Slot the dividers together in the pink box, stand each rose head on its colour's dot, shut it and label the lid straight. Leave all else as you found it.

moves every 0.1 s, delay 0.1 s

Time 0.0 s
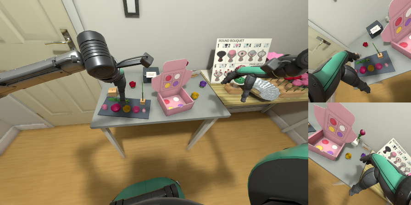C549 R591573335500600500477500597096t515488623i521606624m504606625r487607622l472604602e617573246 L471572325500600501523501403096t515512623i521394624m504394625r487393622l472396602e400540267

hold
Lm500502500
Li498500500m500519499r500511501l500502501
Li496500500m500544485r500542494l502524507
Li495500500m501555462r502563467l506554496
Lm502540457r503550448l507561468
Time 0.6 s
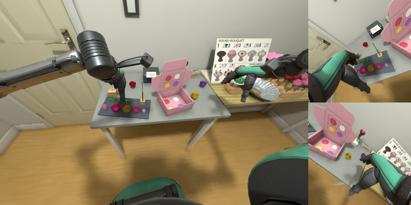C549 R591573335500600500477500597096t515488623i521606624m504606625r487607622l472604602e617573246 L471572325500600501523501403086t515512623i518395624m504428617r487424620l473411608e400540267

Li498500500m502517469l505538455
Lm501504488l501510466
Lm500501494l500499484
Lm500500495r500499495l500499494
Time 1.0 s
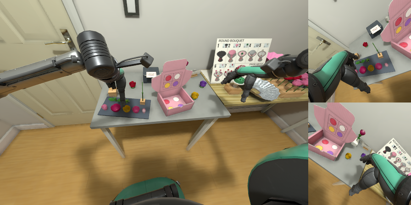C549 R591573335500600500477500597096t515488623i521606624m504606625r487607622l472604602e617573246 L471572325500600501523501403072t515512623i515395624m506456579r490460571l478462564e400540267

hold
Ri501500500r500489501l500498501
Ri502500500m501500500r500458494l502476507 Lr500500499
Ri502500500m502500500r502437467l506446496
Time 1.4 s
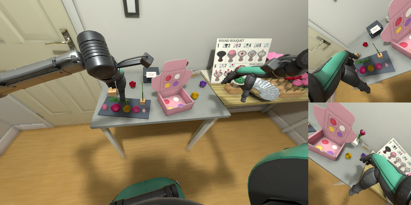C549 R591573335500600500477500597096t515488623i522605624m504606625r487599622l472602603e617573246 L471572325500600501523501403072t515512623i515394624m506456574r490459566l479461560e400540267

Rm502500500r503450448l507439468
Rl505462455
Rl501489465
Rl500500486
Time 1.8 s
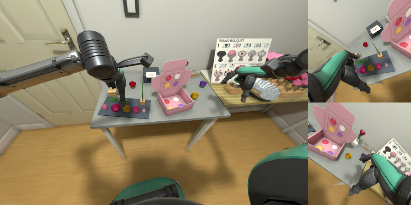C549 R591573335500600500477500597096t515488623i523606624m506606625r490540571l479538566e617573246 L471572325500600501523501403072t515512623i515394624m506456574r490459566l479461560e400540267

Rr500501495l501500495
Rl501501497 L494501503500501500500t500494502i500505502
Rl500501497 L485503507500502500500t500489502i500511502
Rl500501499 L472506513501505500500t500489501i500511501
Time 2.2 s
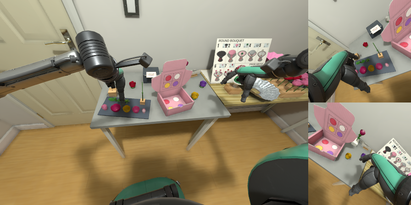C549 R591573335500600500477500597096t515488623i523606624m506606625r490540567l479538561e617573246 L470572326500600501522501403068t515509624i515397625m506456574r490459566l479461560e399540266

L461509518502509500500t500489500i500512500
L454511522503511500500t500491499i500510499
L452512524503511500500t500491500i500505500
L452513524502509499500t500495500i500504500
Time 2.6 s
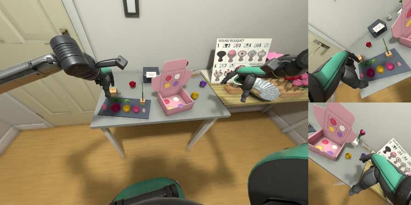C549 R591573335500600500477500597096t515488623i523606624m506606625r490540566l479539560e617573247 L452576335500600504508504400044t515494624i516414625m506456574r490460566l479461560e389543254

L452513524502508499500t500496500i500505500l500500499e485501477
L452514524502508500500t500490500i500513500m500500498r500500498l500500498e489499482
L453515524502509500500t500498500i500503500m500501500r500501500l500500499
L453516524502509500500t500502500i500496500m500500501
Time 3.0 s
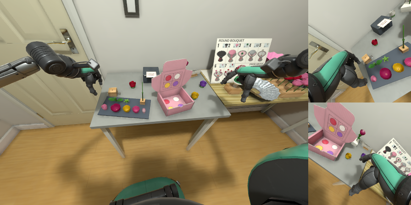C549 R591573335500600500477500597096t515488623i523606624m506606625r490540566l479539560e617573246 L432582345501600506496506400031t515486625i515423625m506456573r490460565l478461559e384543246

L453516524502509500500r500500501l501500501
L456513522502508500500
L462510520502508500500
L471508515501506500500
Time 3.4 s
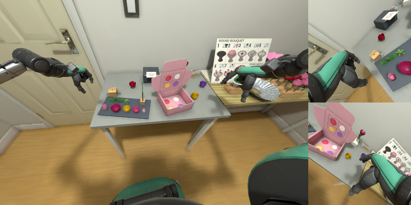C549 R591573335500600500477500597096t515488623i523606624m506606625r490540566l479539560e617573246 L416587353502600507486507401039t515491625i515416625m506456574r490460566l479461560e384545245

L480505510501504501500
L489502506501502501500
L495501502
L499500500
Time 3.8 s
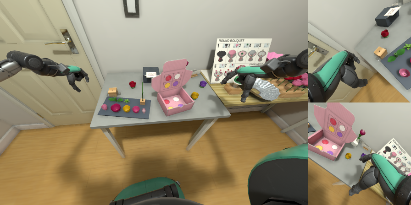C549 R591573335500600500477500597096t515488623i523606624m506606625r490540566l479539560e617573246 L408589357502600508481508402040t515491625i515416625m506456574r490460566l479461560e385546247

hold
hold
B501497501
B503490502
B507479504
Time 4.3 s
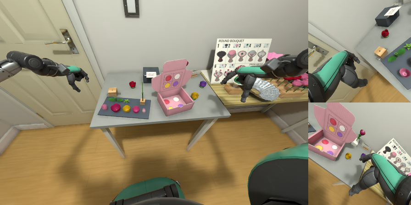C549 R591572335501600500477500597096t515488623i523606624m506606625r490540566l479539560e617573246 L408589357502600508481509402040t515491625i515416625m506456574r490460566l479461560e385546247

B510469506
R504502502 B513459508
B516450510
B519443511
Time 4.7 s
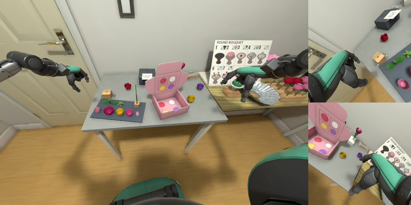C549 R591572335501600500477500597096t515488623i523606624m506606625r490540566l479539560e615573245 L408589357502600508481509402040t515491625i515416625m506456574r490460566l479461560e383546246

B520438513
B521435513
B522432514
B523432513
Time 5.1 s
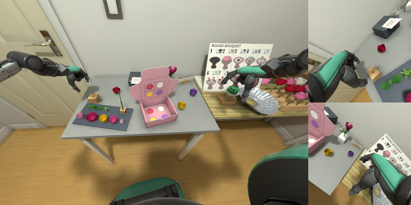C549 R591572335500600500477500597096t515488623i523606624m506606625r490540566l479539560e614573244 L408589357502600508481508402040t515491625i515416625m506456574r490460566l479461560e382546245

B522433513
B521437512
B519441512
B517448511
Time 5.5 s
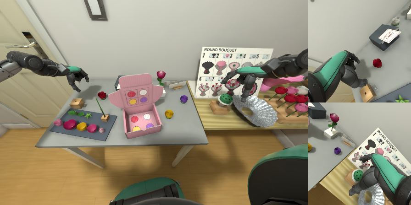C549 R591573334500600500477500597096t515488623i523606624m506606625r490540566l479539560e616573246 L408589356501600508481508402040t515491625i515416625m506456574r490460566l479461560e384546246

B514456509
B511466507
B508475505
B504486503
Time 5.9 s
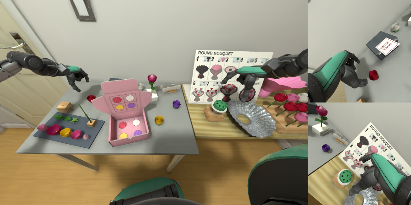C549 R591573334500600500477500597096t515488623i523606624m506606625r490540566l479539560e615573245 L408589356501600508481508402040t515491625i515416625m506456574r490460566l479461560e383546246

hold
hold
hold
hold
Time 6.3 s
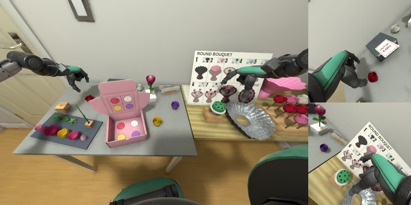C549 R591572335501600500477500597096t515488623i523606624m506606625r490540566l479539560e617573247 L408589357502600508481509402040t515491625i515416625m506456574r490460566l479461560e385546247

hold
hold
hold
hold
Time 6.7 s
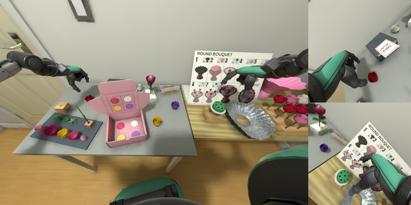C549 R591573335500600500477500597096t515488623i523606624m506606625r490540566l479539560e617573246 L408589357501600508481508402040t515491625i515416625m506456574r490460566l479461560e385546247

R491502505499500499500t500502501i500495501m500498500
R481505511498501499500t500507501i500489501m500492500
R468508518497501498500t500511501i501486501m500488500
R461510523497501498500t500513501i501488500m500488500
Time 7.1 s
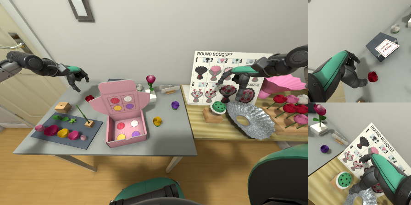C549 R586574337501600498478502598091t515493624i523597626m506601625r490540566l479539560e618571249 L408589357501600508481508402040t515491625i515416625m506456574r490460566l479461560e385546247

R460510523498501498500t500512500i500489500m500488500
R463509521498501499500t500512500i500489500m500488500
R467508519499501500500t500512500i500489500m500488500e503466527
R472508519499502501500t500512500i500488500m500488500e492492528
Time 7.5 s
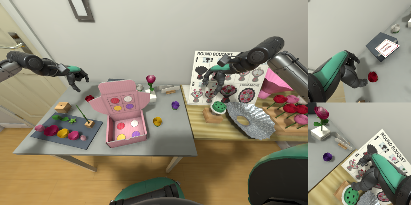C549 R569578347505600494480507598057t515510625i524580626m506583625r490540566l479539560e622553263 L408589357501600508481508402040t515491625i515416625m506456574r490460566l479461560e385546247

R472507519t500511500i500488500m500488500e481517530
R469507520499501500500t500509500i500487500m500488500
R464509524499501499500t500509500i500494500m500488500
R459511528499501498500t500510500i500494500m500495500
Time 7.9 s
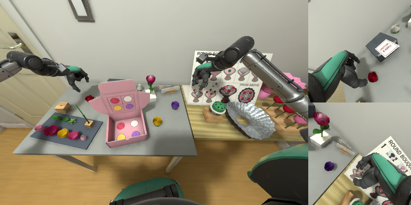C549 R556582356505600491482509598029t515522625i524566626m506568626r490540566l479539560e611561276 L408589357501600508481508402040t515491625i515416625m506456574r490460566l479461560e385546247

R456513531498500498500t500509500m500495500
R458514533498500499500t500505499i499494499m500496499r500500499l500500499
R463517535498501500500t501516495i498490497m500489497r500500497l500500498
R468520537497502501500t500502499i500499499m500499499r500499500l500500499
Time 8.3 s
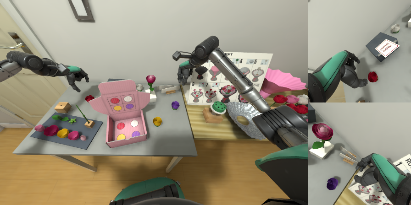C549 R541587367506599488482513598016t515531624i523561625m506563625r490541566l479539559e597567288 L408589357501600508481508402040t515491625i515416625m506456574r490460566l479461560e385546247

R471523539496503502500t501509498i500497499m500497499r500500499l500500499
R474525540496503502500t499493503i501506502m500504502r500500501l500500501
R479525535496502501500
R484522528497502501500r500500501
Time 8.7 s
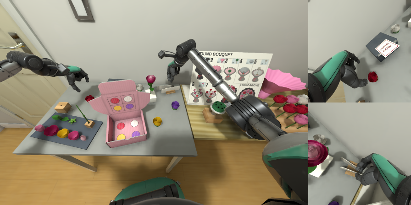C549 R528597383504598480485521597013t515534624i523561625m506561625r490540565l479539559e575566301 L408589357501600508481508402040t515491625i515416625m506456574r490460566l479461560e385546247

R490518519498501501500t500498500
R495514511498501501500
R499508505499500500500
hold
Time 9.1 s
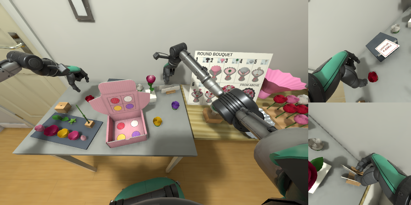C549 R525603389503597476486524596015t515532624i524562626m506562625r490540566l479539559e568564303 L408589357501600508481508402040t515491625i515416625m506456574r490460566l479461560e385546247

hold
hold
hold
R501507499
R500515499
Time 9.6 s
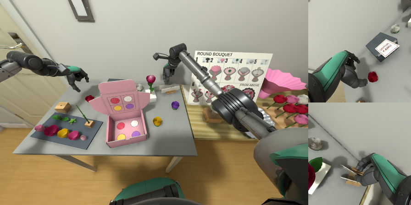C549 R525604389504597477486524596015t515532624i524562626m506562625r490540566l479539559e567565303 L408589357502600508481508402040t515491625i515416625m506456574r490460566l479461560e385546247

R500519500
R500517500
R501514500
R500511499
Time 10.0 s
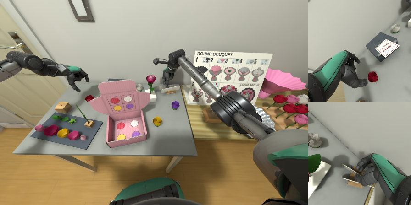C549 R525611389504597477486524596015t515532624i524562626m506562625r490540566l479539559e567567302 L408589357502600508481508402040t515491625i515416625m506456574r490460566l479461560e385546247

R500506500
R500502500
hold
hold
Rt500505500i500494500m500495500
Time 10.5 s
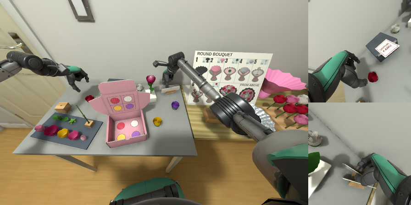C549 R525613389504597477486524596015t515532624i524562626m506562625r490540566l479539559e567567302 L408589357502600508481508402040t515491625i515416625m506456574r490460566l479461560e385546247

hold
Rt500505500i500493499m500494499
Rt500504500i500493499m500494499
Rt500504500i500494500m500495500
